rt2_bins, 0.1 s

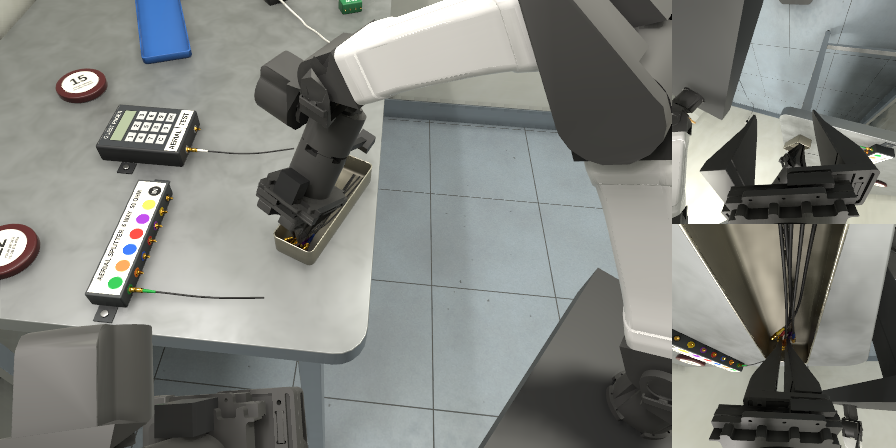R 484 -235 23, 7 50 -87, -99 -3 -10, 5. L 272 23 119, -1 -54 -84, 74 56 -37, 75. Camera 201 34 559, 39 -46 -80, -76 -65 1

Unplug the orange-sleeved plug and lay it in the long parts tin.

0 129 129 128 128 127 128 189 128 128 128 128 128 128 0
